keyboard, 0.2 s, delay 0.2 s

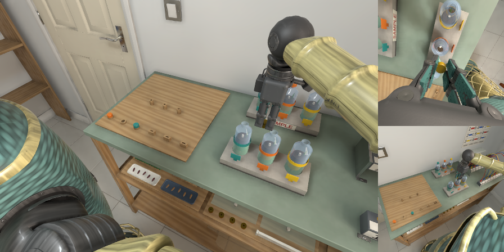R 202 417 439, 0 100 1, -47 1 -88, 21. Camera 627, -3 70 71, 100 5 0

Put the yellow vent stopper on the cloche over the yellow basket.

> d36 f2 s15 x4
